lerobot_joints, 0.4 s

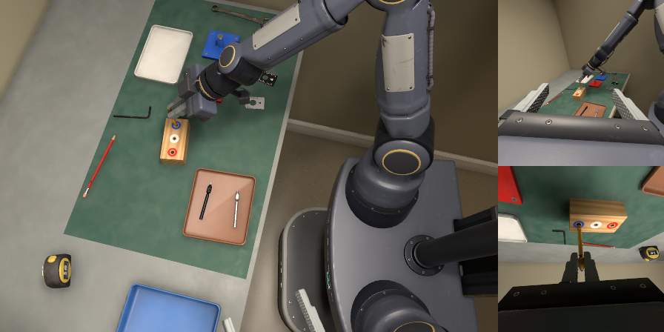R joints 16 19 2 114 63 3 86, 545 -294 116, 70 12 -70, -17 99 0, 10. L joints 23 -10 -1 135 72 76 35, 330 125 308, 39 -92 -7, -89 -36 -26, 110. Torso joints 433. Camera 359 109 919, 1 -33 -95, -100 -4 0
{"right_j1.pos": 16.4, "right_j2.pos": 19.2, "right_j3.pos": 1.7, "right_j4.pos": 113.9, "right_j5.pos": 62.6, "right_j6.pos": 3.1, "right_j7.pos": 85.7, "right_grip.pos": 9, "left_j1.pos": 22.7, "left_j2.pos": -10.4, "left_j3.pos": -0.7, "left_j4.pos": 134.5, "left_j5.pos": 72.0, "left_j6.pos": 76.2, "left_j7.pos": 34.8, "left_grip.pos": 100, "t1.pos": 432.9}

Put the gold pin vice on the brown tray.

{"right_j1.pos": 4.2, "right_j2.pos": 15.9, "right_j3.pos": -10.3, "right_j4.pos": 114.5, "right_j5.pos": 50.0, "right_j6.pos": 8.0, "right_j7.pos": 81.7, "right_grip.pos": 0, "left_j1.pos": 22.8, "left_j2.pos": -10.4, "left_j3.pos": -0.8, "left_j4.pos": 134.5, "left_j5.pos": 72.0, "left_j6.pos": 76.2, "left_j7.pos": 34.8, "left_grip.pos": 100, "t1.pos": 432.9}
